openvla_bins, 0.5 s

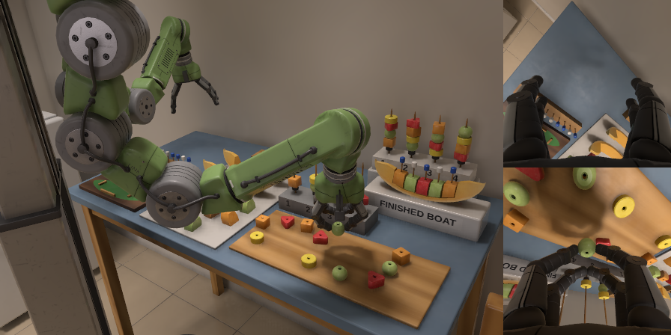R 181 108 895, 13 66 74, -99 1 16, 22, tips 18 -19 146, 18 19 146, -18 6 142, -18 -7 142. L -194 -219 1454, 16 79 59, 98 -19 -1, 126, tips 18 74 147, 18 -74 147, -18 -74 147, -18 74 147. Base. Camera 583, -8 -90 -43

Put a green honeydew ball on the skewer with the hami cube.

108 52 175 129 147 137 14 128 128 128 128 128 128 128 128 128 128 128 128 128 128 128 128 128 128 255 128 128 128 128 128 128 128 128 128 128 128 128 128 128 128
